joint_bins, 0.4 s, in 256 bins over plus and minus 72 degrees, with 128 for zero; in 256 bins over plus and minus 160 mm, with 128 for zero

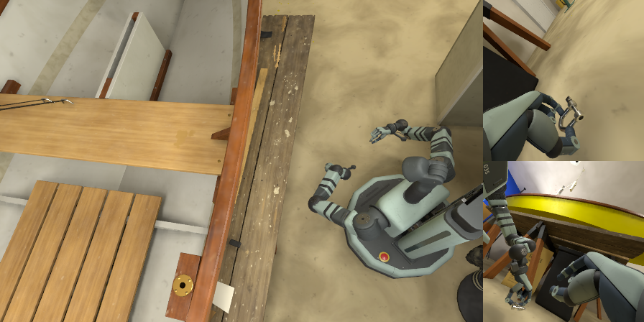R joints 47 55 77 63 -75 -66 -51, 427 -230 203, -1 91 -42, 38 39 84, 5, tips 12 27 104, 13 52 105, 6 36 62, -8 33 55. L joints 54 19 98 95 64 70 -31, 465 33 68, 2 -1 -100, -100 -9 -2, 14, tips 14 -20 91, 15 -56 92, 6 -37 53, -9 -36 47. Torso joints 53. Camera 5 592 1917, 43 -8 -90, -55 -81 -19

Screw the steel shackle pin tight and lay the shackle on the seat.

128 128 128 128 128 128 128 17 128 128 128 128 128 128 128 128 128 128 128 128 149 154 95 146 66 91 69 0 128 128 128 128 128 128 128 128 128 128 128 128 128
